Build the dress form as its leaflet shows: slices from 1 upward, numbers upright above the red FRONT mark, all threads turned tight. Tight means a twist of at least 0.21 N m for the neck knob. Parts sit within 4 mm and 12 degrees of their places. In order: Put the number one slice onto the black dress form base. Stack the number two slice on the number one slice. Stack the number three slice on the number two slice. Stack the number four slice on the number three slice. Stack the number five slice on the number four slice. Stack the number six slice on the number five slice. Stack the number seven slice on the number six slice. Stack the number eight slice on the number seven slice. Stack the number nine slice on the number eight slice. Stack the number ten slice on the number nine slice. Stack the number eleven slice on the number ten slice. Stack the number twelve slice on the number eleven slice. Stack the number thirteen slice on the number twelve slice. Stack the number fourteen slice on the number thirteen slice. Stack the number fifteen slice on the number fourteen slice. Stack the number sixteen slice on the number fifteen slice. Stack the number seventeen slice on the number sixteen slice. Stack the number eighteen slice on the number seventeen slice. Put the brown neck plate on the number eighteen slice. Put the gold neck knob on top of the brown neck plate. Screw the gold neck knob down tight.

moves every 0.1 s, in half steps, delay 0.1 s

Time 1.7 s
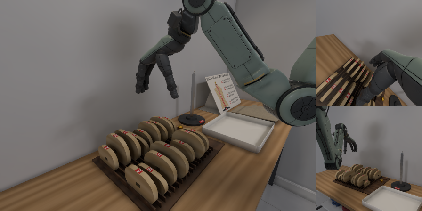C518 R501529361500600500419500558115t519487648i527625649m505626650r484626645e588532336

hold
Rm500498500
Ri497500500m500477498r500488501
Ri495500500m501448482r500451492
Ri493500499m502436455r502430465
Rm502455450r503442438
Rm502482466r503474446
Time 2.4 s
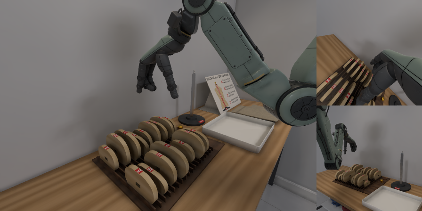C518 R501529361500600500419500558091t519487648i522623649m506571629r483574634e588532336

hold
Rm500499492r500500492
Ri500501500
R499502501504492499500t500503501i500497500
R494502503510480499500t500507501i500493500
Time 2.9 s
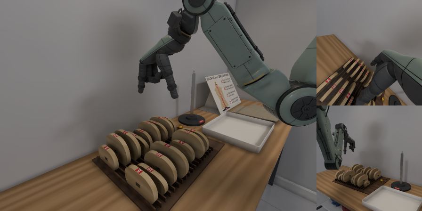C518 R501529361500600500419500558081t520487647i520621650m508553591r486548580e588532336

R490506504514470497500t500510501i500491500
R489508506514466497500t500511500i500491500
R486512508516466499500t500510500i500490500
R483514508516466499500t500510500i500490500
R482516510516466499500t500510500i500490500
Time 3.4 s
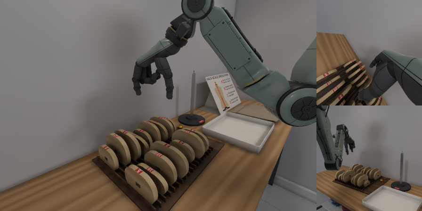C518 R498531363501599513406496534060t520501649i520607650m507552590r486548580e589533337

R480518511517466500500t500511500i500490500
R480522511517466500500t500511500i500489500
R479524513516466502500t500510500i500489500
R477526514514466503500t500510500i500489500
R476526515514466503500t499510500i500489500
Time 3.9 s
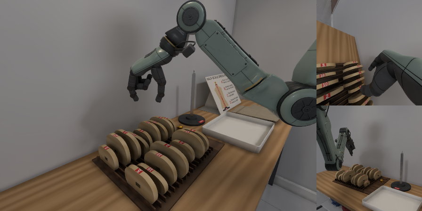C518 R492536366495596528400495501035t520517649i520590650m507552590r486548580e591534338

R476526515514466503500t500510500i500495500
R474526514516466504500t500510500i500495500
R474528514516468504500t501502499i501494499m500500499r500500499
R474528514514470506500t501512497i502482496m500500497r500500497
R474528517514472506500t500501500i500499500m501500500r500500499
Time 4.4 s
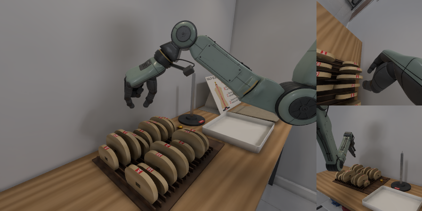C518 R484544371482591538405495468016t520531649i521579650m508552590r486548580e593534340

R476530518514472506500t499501501i499504501m500500501r500500501
R476532515514474506500t500501500i500501500m500500501r500500501
R477532514511476506500t501514496i502486496m500500497r500501497
R479532515511476506500t500500501i500502500m500500501r500500501
R482532515511478506500i499508502m500500501r500500501
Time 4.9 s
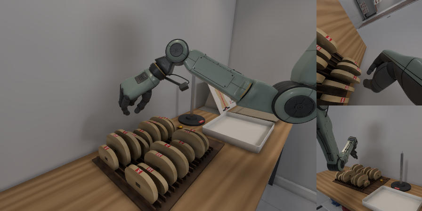C518 R476553376466584543418496443000t520542646i522567647m508552588r486549578e592533343

R483534514510482504500t499493502
R484534513508484506500
R486534511507484504500
R489536508507486504500
R490534507506490503500
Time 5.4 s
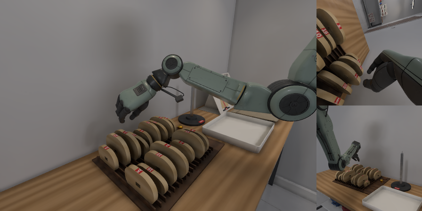C518 R472561379457579543428499430011t519535649i521577650m508552589r487548579e592533345

R494534506504492501500
R496532504
R499530501
R500522500
R500510500
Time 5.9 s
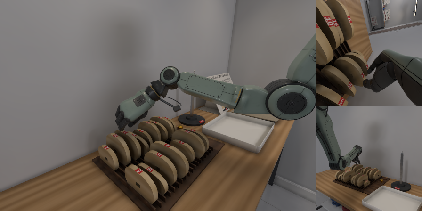C518 R470571381453577543433500426011t519535649i521577650m508552589r487548579e592533345

R501504499
hold
R500500500
hold
hold
R503506497
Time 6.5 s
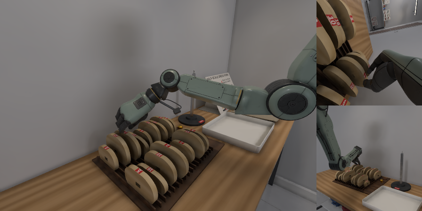C518 R470572381453577543433500426011t519535649i521577650m508552589r487548579e592533345

R504512493500498500500
R504520493
R504524496
R503522497
R501516499
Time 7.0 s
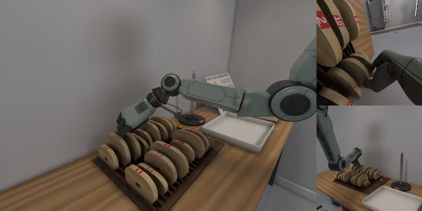C518 R471576379453577543433500426011t519535649i521577650m508552589r487548579e593533345

R500508500
R500504500
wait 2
Rt500501500
Rt500504500i500497500
Rt500505500i500496500
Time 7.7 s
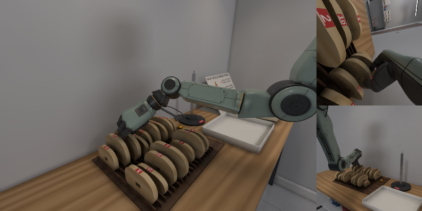C518 R471578379452577543433500426010t519536649i521577650m508552589r487548579e593533344

Rt500505500i500495500
Rt500504500i500495500
Rt500504500i501495500
Rt500503499i500496499
Rt501511496i502489496m500500497r500500497
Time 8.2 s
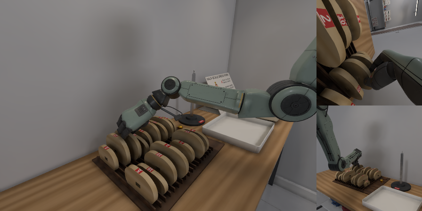C518 R471578379452577543433500426003t519540649i521572650m508552589r487548579e593533344

R500500500t502518493i503482493m500500496r500500496
R500494500t502520493i503482493
R500486500i503481493m500500496r500500497
R500474500m500500496r500500497
R500458500m500500496r500500497
R499442501504506504500i503482493m500500496r500501497
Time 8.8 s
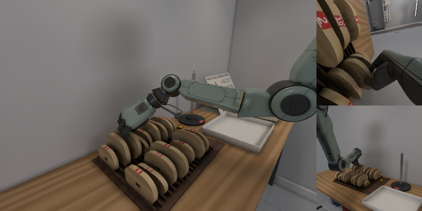C518 R471575379452577543433500426001t520542648i521571650m508553583r487549574e593533344

R496430507508518511500m500500496r500501497
R497424511511526514500
R500418517514530517500m500501497r500501497
R507416521514530520500
R511416526514528520500
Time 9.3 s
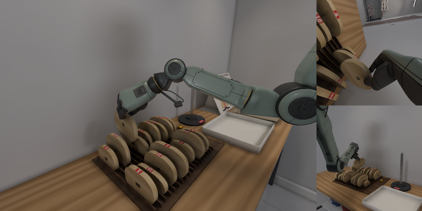C518 R470556382454568557421498438001t519542648i521571650m508553578r487550570e596535341

R515416530513528521500m500501499r500502499
R521418533513530524500
R527418533513530524500
R532420533511528523500
R535424533510526524500
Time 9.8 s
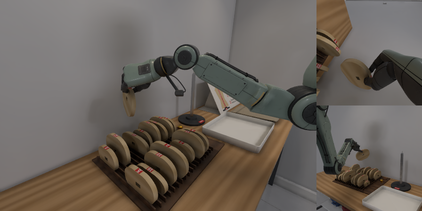C518 R475532392460552575409485461002t519542648i521571650m508555576r486552568e601537338

R538428533508526526500
R541434530507528527500
R544442524505526528500
R545446523505524531500
R549452524507524530500
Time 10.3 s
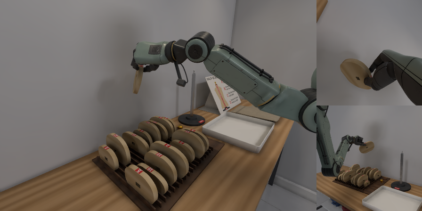C518 R487513400468539587408464483002t519542648i521571650m508555576r486552568e606538336

R551454526507524530500
R554458529508524528500
R556460534511524528500
R558464539514524528500
R558472544517522526500
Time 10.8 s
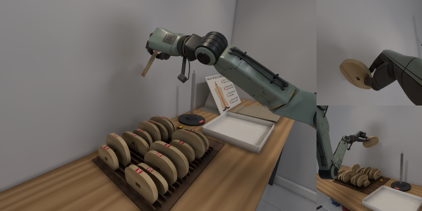C518 R503498410480524595422438499002t519542648i521571650m508555576r486552568e614539333

R556480548520522523500
R553488551521520519500
R548498554521516516500t504519494
R545508557521516510500
R543514558521516507500
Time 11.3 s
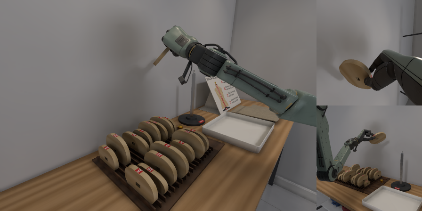C518 R517493422493506600434425500002t518542648i521571650m508555576r486552568e618540333

R543518561520514506500
R545524565516512507500
R549530567513510510500
R553532568508506517500
R556534568503502523500
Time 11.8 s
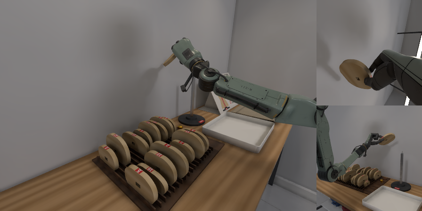C518 R530499440505490599440420495002t519542648i521571650m508555576r486552568e619540335

R558536564498498530500
R559536557494494534500
R562538551491492537500t505519494
R565540546491492537500
R563540539493492535500
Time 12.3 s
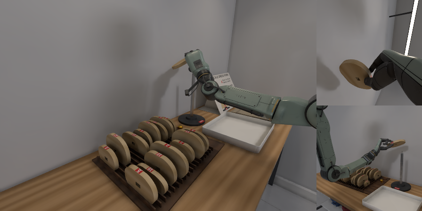C518 R546509457504494600464407495002t519542648i521571650m508555576r486552568e618540338

R558538530493490535500
R547532522494490534500
R535524513496492530500
R521514507497494520500
R510508504
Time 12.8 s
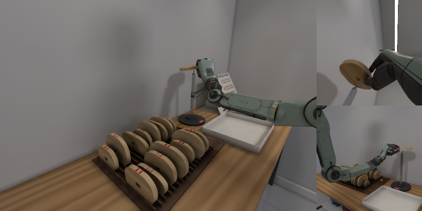C518 R560519464495499600496400499002t519542648i521571650m508555576r486552568e619540339

R504502501500500503500
hold
hold
R503502500501500507500
R504506501504500513500
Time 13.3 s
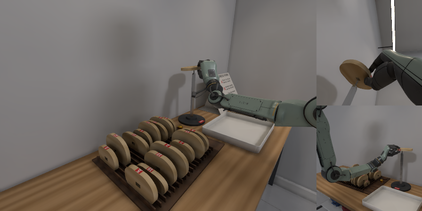C518 R562520465494500600500400500002t519542648i521571650m508555576r486552568e619540339

R503516503
R500524503
R500526500
R500526500
R500528500
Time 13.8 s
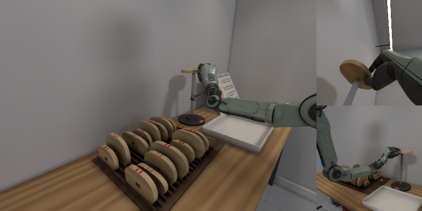C518 R562525465494497600505400498002t519542648i521571650m508555576r486552568e618539341

R500524500
R500514500499500501500t506519494
R500504500
hold
hold
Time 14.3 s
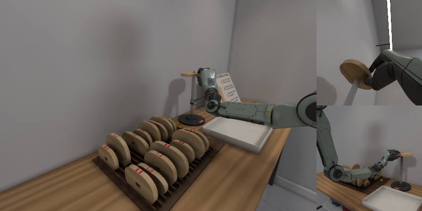C518 R562530465494498600506400498002t520542648i521571650m508555576r486552568e617539342

R500502500t502510497i501491497
R500504500t499500500i500499500
R500504500t500499500i500501500
R500506500
R500506503492500500500t501500500i500501500
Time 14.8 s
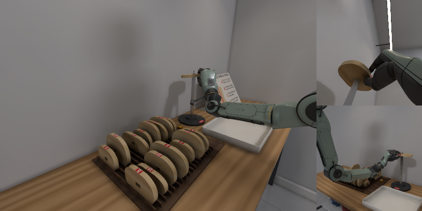C518 R562530465494498600506400498004t519540648i521572650m508555576r486552568e617539342

R500508506480500500500t501499500
R500518503476500498500t500495500i499505500m500500501r500500501
R500530503475500497500t501490500i499508500m500501504r500498505
R500544506476500498500t500490500m500498508r500499506
R500558506476500498500m500496507r500499506
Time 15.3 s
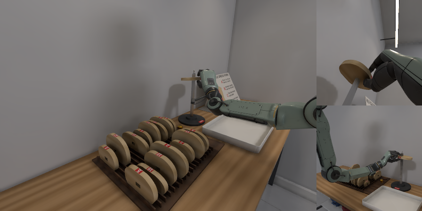C518 R562537467494517598505402517016t520532649i520579650m508555579r487551571e620540338

R499572507475500497500m500498507r500499506
R499584507473500498500t500501500i500501500m500500506r500498505
R500592506475500500500r500498504
R500596506476500498500t500502500
R499596507475500497500t500502500
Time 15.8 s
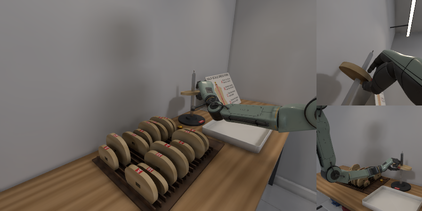C518 R562558468494537593504407538020t519528649i520582650m508552589r487549579e619540339

R500596508473500498500t500502500
R501586507473500498500t500502500
R500574506476500498500
R500554503484500498500
R500536500
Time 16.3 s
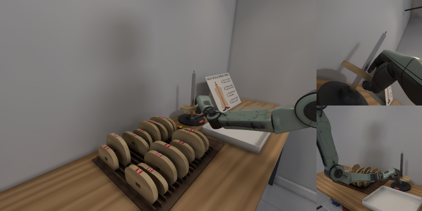C518 R562583469495558582502418558018t519530649i520582650m508552589r487548579e616539343

R500528500
R500526500
R503520494
R506516489
R506514486
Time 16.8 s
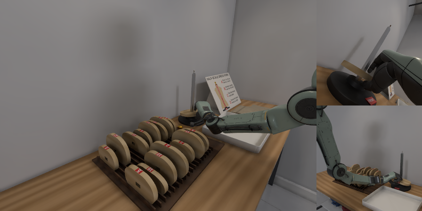C518 R562592469495559580502420560016t520532648i520582650m508552589r487548579e614538346

R506516486
R506512486t500497500
R506508486t500499500
R506504486
R507502484
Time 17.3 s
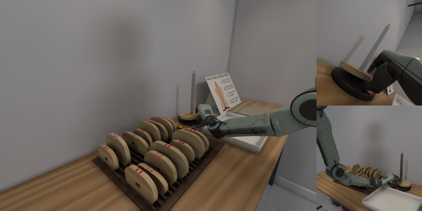C518 R564595465495560580502420560017t520531648i520582650m508552589r487548579e615538344

R509500480
R510498476
R507498484t499497501
R503500494
R500500500
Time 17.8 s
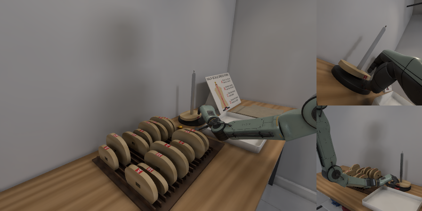C518 R566594460495560580502420560017t520531649i520582650m508552589r487548579e618539340

Rt499498500
R499500501t500502500i500498500
R492490500497502497500t500501500i500499500
R482476498494502494500t500507499i500494499m499500499r500500499
R473466493493502493500t501514497i501487497m500500497r500500497
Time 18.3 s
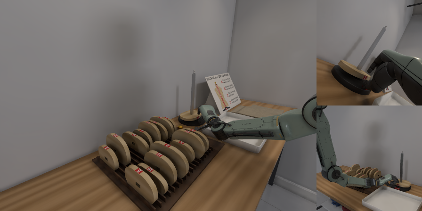C518 R565593460496561579501421561015t519532649i520581650m508552589r487548579e618540339

R468462487492500491500t500501500i500499500m500500501r500500501
R462460481492498491500t500499500i500501500m500500502r500500501
R456462473492496491500t499494501i499505501r500500502
R451464464490492490500
R447468454490488487500
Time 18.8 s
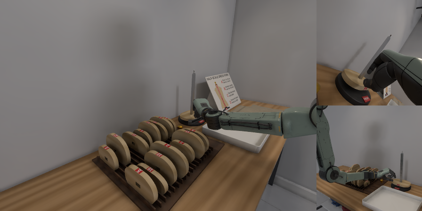C518 R556584456500567575495426567009t519537648i521577649m508552590r487548579e620540336

R444474443490486484500
R442478433490482484500
R440482425490476482500
R440488419489474480500
R440490416489472480500
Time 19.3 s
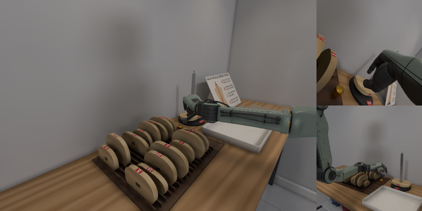C518 R540577439500573568474434571011t519535648i521577650m508552590r487548580e623540331

R441490412490470479500
R444490412489468480500
R445488413487468482500
R448486416487468482500
R451484422487468482500
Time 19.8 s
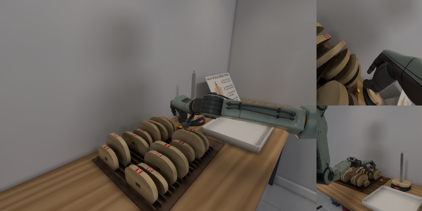C518 R524574414497580560443449565011t519535648i521577650m508552590r487548580e626540329

R455484426489468483500
R461484429489468483500
R467482435486468483500
R471482442486468483500
R475484446487468484500
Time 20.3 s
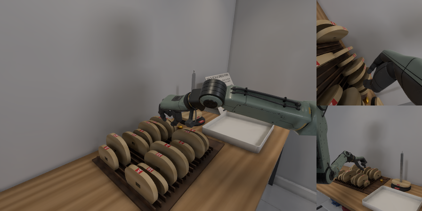C518 R513570393495586550419467548011t519535648i521577650m508552590r487548580e625540329

R479484450487468484500
R482484456486468483500
R483484460486468483500
R486486463487468484500
R490484467486468486500
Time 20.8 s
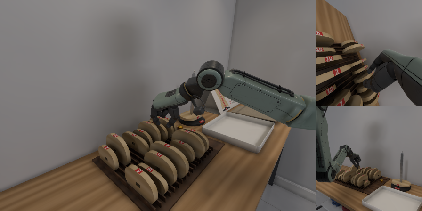C518 R507566378495592539404486522011t519535648i521577650m508552590r487548580e619540331

R493486470485470484500
R495488475485470484500
R496490476487468484500
R497490480487468484500
R500492480485468484500
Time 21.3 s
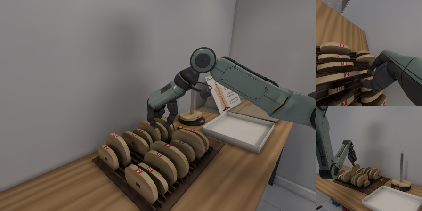C518 R505562369498596527400500492011t519535648i521577650m508552590r487548580e611539335

R500496480485468484500
R503500483486470486500
R506504483486470486500
R507508482486468486500
R507510484487468484500
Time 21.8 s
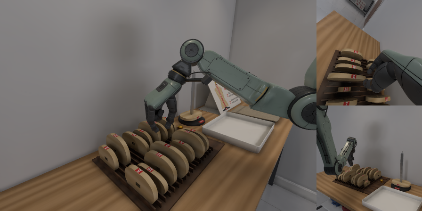C518 R506562362505599515408510461011t519535648i521577650m508552590r487548580e601536340

R509514486486468486500
R509518486486466489500
R509522489487466487500
R510526490489470489500
R506528494492482494500
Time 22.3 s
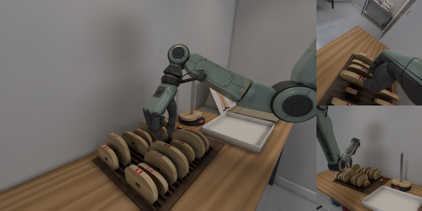C518 R508566357513599507428514432011t519535648i521577650m508552590r487548580e593533344

R501526499
R500518500
R500508500
R500504500
hold
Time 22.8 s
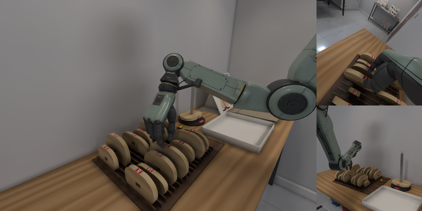C518 R509572357515599504434513426011t519535648i521577650m508552590r487548580e592533345

hold
hold
R503508500
R501518499
R500524500
R500524500
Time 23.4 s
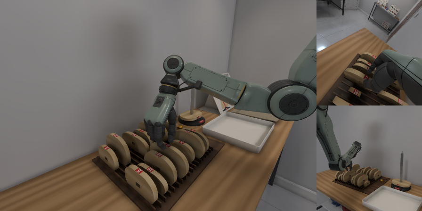C518 R509574357516599504434513426011t519535648i521577650m508552590r487548580e593533345

R500520500
R500512500
R500506500
hold
hold
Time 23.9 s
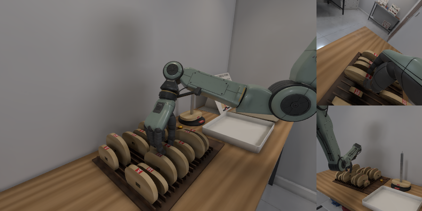C518 R509578357516599504434513426011t519535648i521577650m508552590r487548580e593533345

hold
Rt500503500i500499500
Rt500505500i500497500
hold
Rt500504500i500497500
Rt500503500i500497500
Rt500503500
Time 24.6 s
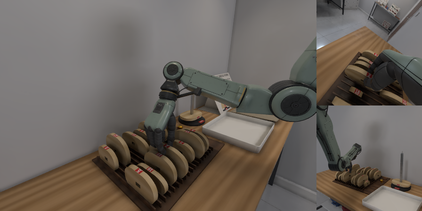C518 R509578357515599504434513426004t519540648i521574650m508552590r487548580e593533345

Rt500499500i500501500
Rt501507498i501494498m500500498r500500498
Rt501514495i502486495m500499496r500500496
Rt502519494i503482494
R500494500m500500496r500500496
R500486500t502517494m500500496r500500497
R500474500i503483494m500500496r500500497
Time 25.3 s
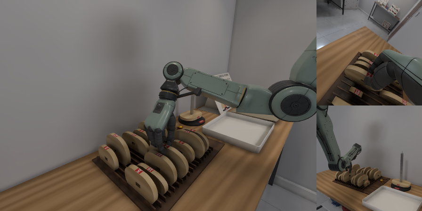C518 R509578357515599504434513426000t519543648i521572649m508552585r487548575e593533345

R500460500m500500496r500501497
R500452503m500500496r500501497
R500450506500504506500
R500452508497508511500m500500497r500501497
R501454516496510516500
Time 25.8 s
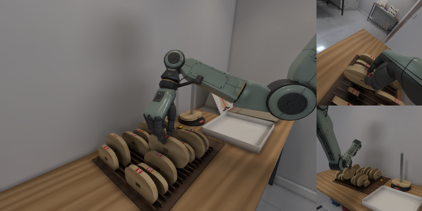C518 R509568357513599504432512427000t519543648i522573649m508552579r487549571e592533345

R505454523496512518500m500501498r500501498
R508454528496514524500
R511456537496516527500m500502499r500502499
R517458543496518527500
R522458548497518528500
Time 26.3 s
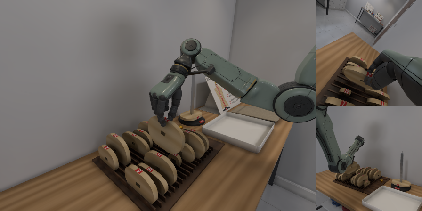C518 R510554365491600499422492438001t519543648i522573649m508554576r487552567e602536346

R525460554497518528500
R528462557497518531500
R531464562497520531500
R533466565498522530500
R536466565500520531500
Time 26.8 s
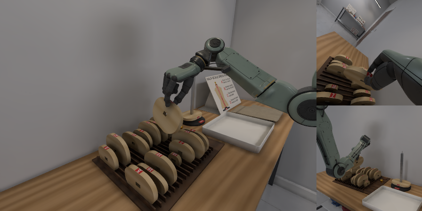C518 R516543379465594500418469452001t519543648i522573649m508554576r487552567e612538344

R539468568500520531500
R540468572500522531500
R540470572498524530500
R543472572498522530500
R545474574501522530500
